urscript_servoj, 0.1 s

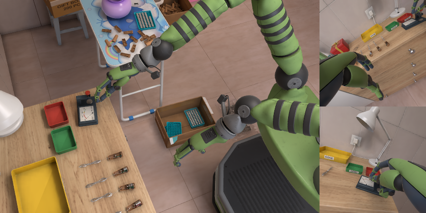R joints 29 19 21 103 70 -8 -79, 738 -373 72, 39 17 -91, 91 -25 34, 0, tips 23 82 134, 27 98 145, 5 30 67. L joints -40 26 2 104 -57 47 75, 559 -64 90, 0 -1 -100, -100 0 0, 77, tips 20 -18 147, 23 -110 144, 6 -110 144. Torso joints 293. Camera 900 289 1042, -26 -49 -83, -92 39 6
servoj([0.4983, 0.3339, 0.3723, 1.7982, 1.2147, -0.1354, -1.3834]) # right
rq_move(255) # right
set_thumb([0.023, 0.082, 0.134]) # right
set_index([0.027, 0.098, 0.145]) # right
set_middle([0.005, 0.030, 0.067]) # right
servoj([-0.6989, 0.4620, 0.0359, 1.8068, -0.9966, 0.8159, 1.3070]) # left
rq_move(88) # left
set_thumb([0.020, -0.018, 0.147]) # left
set_index([0.023, -0.110, 0.144]) # left
set_middle([0.006, -0.110, 0.144]) # left
set_torso([0.293])

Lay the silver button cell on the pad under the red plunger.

servoj([0.7110, 0.3469, 0.5515, 1.8163, 1.0216, -0.1745, -1.0588]) # right
set_index([0.027, 0.096, 0.145]) # right
set_middle([0.005, 0.030, 0.068]) # right
servoj([-0.6397, 0.5136, 0.0517, 1.7232, -0.9548, 0.6970, 1.2941]) # left
set_thumb([0.020, -0.017, 0.147]) # left
